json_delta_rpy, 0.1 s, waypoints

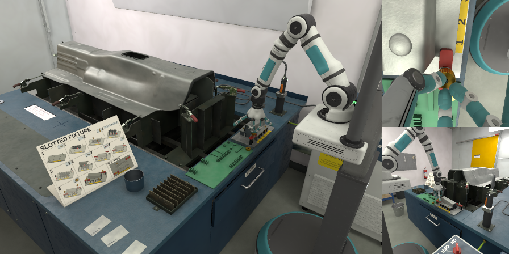R 470 -54 107, 1 0 -100, -63 78 0, 9, tips 0 -13 147, 112 -36 130, 7 11 147, -8 10 146, -113 -37 129. Base. Camera -166 1357 996, 54 -68 -50, -78 -62 0

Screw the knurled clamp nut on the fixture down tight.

{"arm": {"position": {"x": -0.3, "y": 0.0, "z": -0.6}, "rotation": {"roll": 0.0, "pitch": 0.1, "yaw": 25.5}, "thumb": {"thumb_x": 0.0, "thumb_y": -0.1, "thumb_z": 0.6}, "index": {"index_x": 1.7, "index_y": -0.6, "index_z": -1.8}, "middle": {"middle_x": -0.3, "middle_y": -0.1, "middle_z": 0.3}, "ring": {"ring_x": 0.1, "ring_y": 0.6, "ring_z": 0.6}, "little": {"little_x": -0.1, "little_y": 0.0, "little_z": -0.1}}, "base": {"forward": 0.4, "left": 0.1, "turn_left": 0.0}}
